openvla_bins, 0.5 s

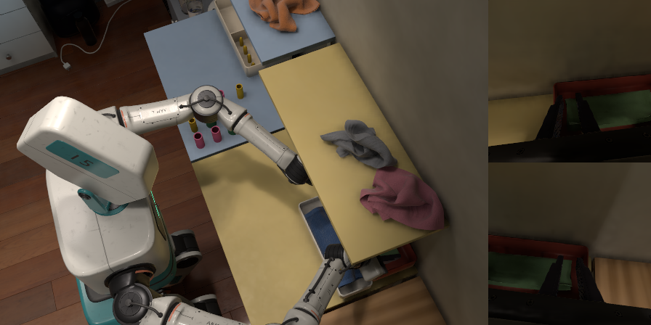R 406 243 1453, 68 7 73, 35 85 -41, 27. L 329 58 1556, 71 15 69, 34 78 -53, 27. Base. Camera 1515, -9 -47 -88

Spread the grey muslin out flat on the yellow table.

126 124 119 133 133 125 60 126 125 119 128 135 123 59 128 128 128
